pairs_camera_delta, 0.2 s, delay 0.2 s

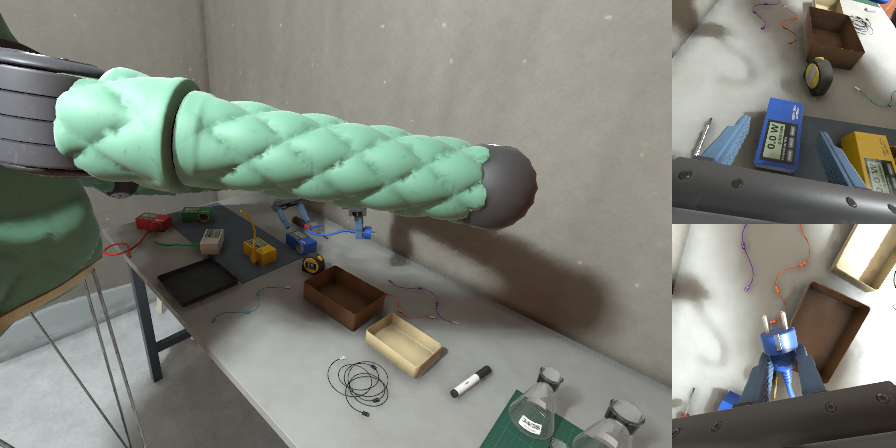R 67 23 1039, 6 90 42, -10 43 -90, 28. L -142 -7 1321, 48 85 -23, -74 25 -62, 80. Base. Camera 674, 7 -90 -44

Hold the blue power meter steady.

R: position x=-75 y=-10 z=+49 rotation rx=+2.2 ry=-22.6 rz=-11.5 grip=-28 | L: position x=+0 y=+0 z=+0 rotation rx=-0.1 ry=+0.4 rz=+0.3
